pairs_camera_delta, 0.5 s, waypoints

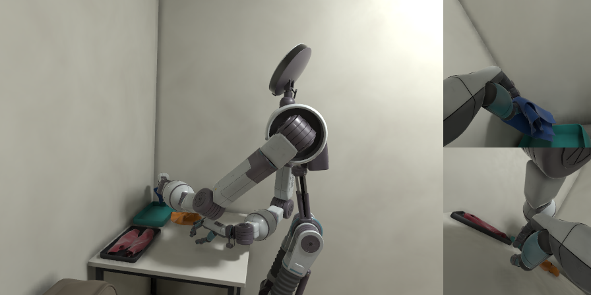R -124 438 1466, -69 60 41, -58 -79 20, 20, tips 21 38 154, 30 78 155, 6 78 154. L -377 253 1917, -29 56 78, 19 83 -53, 0, tips 22 -48 152, 30 -69 154, 6 -69 153. Base. Camera 704, 6 -99 -14

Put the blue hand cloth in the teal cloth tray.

R: position x=+0 y=+0 z=+0 grip=-1 thumb thumb_x=+0 thumb_y=+0 thumb_z=+0 index index_x=+0 index_y=+0 index_z=+0 middle middle_x=+0 middle_y=+0 middle_z=+0 | L: position x=-12 y=+79 z=-40 rotation rx=-0.4 ry=-0.3 rz=+0.2 grip=-1 thumb thumb_x=+2 thumb_y=-19 thumb_z=-7 index index_x=-1 index_y=+14 index_z=-5 middle middle_x=+1 middle_y=+4 middle_z=-2
